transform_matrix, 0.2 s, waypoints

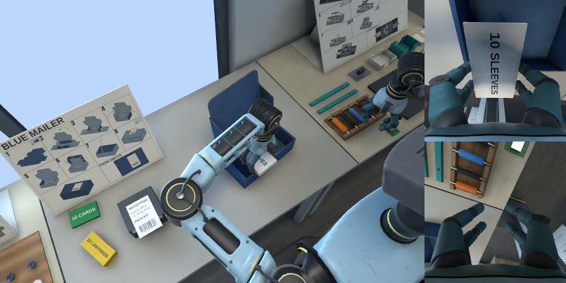R 313 -339 942, 1 1 -100, -94 -35 -1, 34, tips 19 -25 131, 19 25 131, -19 25 131, -19 -25 131. L 421 37 900, -1 1 -100, 13 -99 -2, 69, tips 18 42 131, 19 -43 131, -19 -44 131, -19 42 131. Base. Camera 77 353 1752, 48 -22 -85, -51 -86 -6
right matrix: 0.352 -0.936 0.010 0.313 -0.936 -0.352 0.007 -0.339 -0.003 -0.012 -1.000 0.942; gripper: 0.034; thumb: 0.019 -0.025 0.131; index: 0.019 0.025 0.131; middle: -0.019 0.025 0.131; ring: -0.019 -0.025 0.131
left matrix: 0.991 0.134 -0.012 0.421 0.134 -0.991 0.014 0.037 -0.010 -0.015 -1.000 0.900; gripper: 0.069; thumb: 0.018 0.042 0.131; index: 0.019 -0.043 0.131; middle: -0.019 -0.044 0.131; ring: -0.019 0.042 0.131
base: 0.000 0.000 0.000

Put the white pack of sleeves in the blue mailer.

right matrix: 0.352 -0.936 0.009 0.312 -0.936 -0.352 0.013 -0.338 -0.009 -0.013 -1.000 0.942; gripper: 0.035; thumb: 0.019 -0.026 0.131; index: 0.019 0.027 0.131; middle: -0.019 0.024 0.131; ring: -0.019 -0.024 0.131
left matrix: 0.988 0.157 -0.001 0.478 0.157 -0.988 0.002 -0.006 -0.001 -0.002 -1.000 0.887; gripper: 0.054; thumb: 0.018 0.026 0.129; index: 0.019 -0.018 0.128; middle: -0.019 -0.019 0.128; ring: -0.019 0.019 0.128
